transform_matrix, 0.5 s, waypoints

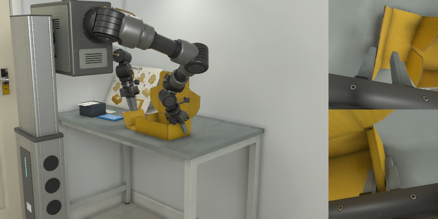R 562 -115 30, 54 3 -84, 7 -100 0, 9. L 501 220 92, 13 -19 -97, 5 -98 20, 26. Base. Camera -687 -1454 525, 63 75 -21, 77 -64 0
right matrix: 0.842 0.070 0.536 0.562 0.061 -0.998 0.035 -0.115 0.537 0.003 -0.844 0.030; gripper: 0.009
left matrix: 0.991 0.048 0.126 0.501 0.072 -0.978 -0.194 0.220 0.114 0.201 -0.973 0.092; gripper: 0.026
base: 0.000 0.000 0.000

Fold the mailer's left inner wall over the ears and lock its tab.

right matrix: 0.836 0.069 0.544 0.564 0.058 -0.998 0.037 -0.115 0.545 0.000 -0.838 0.023; gripper: 0.008
left matrix: 0.991 0.056 0.119 0.498 0.072 -0.989 -0.130 0.286 0.110 0.137 -0.984 0.029; gripper: 0.007
base: 0.000 0.000 -0.001
